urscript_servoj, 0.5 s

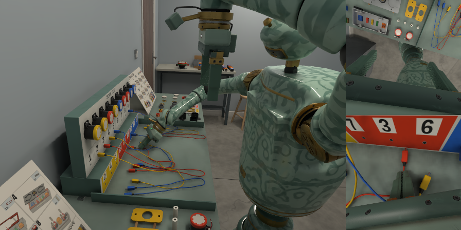R joints 64 60 -88 91 50 -28 47, 576 -328 16, 67 22 -71, 31 -95 1, 1. L joints 159 43 -112 102 -91 132 -172, 348 220 491, 0 0 -100, 0 -100 0, 110. Torso joints 361. Base. Camera 432 711 620, -1 -93 -38, -100 0 4
servoj([1.1159, 1.0497, -1.5424, 1.5952, 0.8676, -0.4934, 0.8144]) # right
rq_move(253) # right
servoj([2.7687, 0.7541, -1.9501, 1.7732, -1.5860, 2.3121, -3.0094]) # left
rq_move(0) # left
set_torso([0.361])
set_base([0.000, 0.000, 0.0000])

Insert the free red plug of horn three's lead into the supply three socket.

rq_move(204) # right
set_base([0.000, 0.000, -0.0001])
